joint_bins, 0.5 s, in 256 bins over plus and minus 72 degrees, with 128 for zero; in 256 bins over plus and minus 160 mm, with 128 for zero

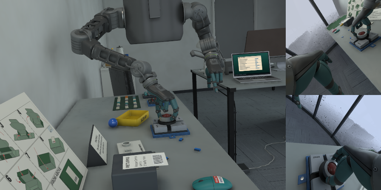R joints 69 29 -99 83 61 -34 19, 572 -26 66, 0 0 -100, 67 74 0, 51, tips 15 12 124, 24 79 125, 6 78 125, -10 43 56. L joints -15 22 -10 135 5 -81 23, 404 220 132, 0 0 -100, -100 0 0, 71, tips 15 12 123, 15 -104 124, 6 -43 74, -10 -40 66. Torso joints 434. Base. Camera 1639 -156 391, -98 4 -21, 5 100 -8

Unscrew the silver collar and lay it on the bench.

122 121 143 104 193 108 16 97 128 128 128 128 128 128 128 128 128 128 128 128 128 128 128 128 128 128 128 189 128 128 128 128 128 128 128 128 128 128 128 128 128 128 128 128
